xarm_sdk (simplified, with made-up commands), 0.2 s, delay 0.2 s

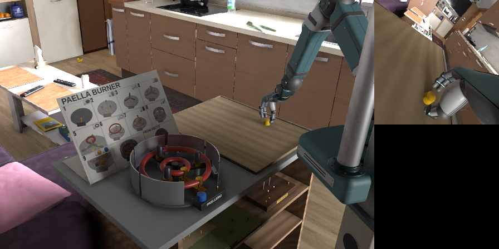R 593 59 40, 0 0 -100, 100 8 0, 45, tips 15 17 124, 24 77 125, 7 77 125. Base. Camera -710 750 751, 86 -22 -46, -24 -97 1
arm.set_servo_cartesian([593.5, 59.4, 39.5, -179.9, 0.0, 94.8])
arm.set_gripper_position(399)
arm.move_thumb(14.8, 16.7, 124.1)
arm.move_index(23.9, 76.9, 125.4)
arm.move_middle(6.8, 76.7, 125.3)
base.move(0.0, 0.0, 0.0)

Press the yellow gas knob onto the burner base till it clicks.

arm.set_servo_cartesian([593.6, 59.5, 28.1, -180.0, 0.2, 94.7])
arm.set_gripper_position(379)
arm.move_thumb(14.8, 19.2, 124.1)
arm.move_index(23.9, 74.5, 125.4)
arm.move_middle(6.7, 74.2, 125.2)
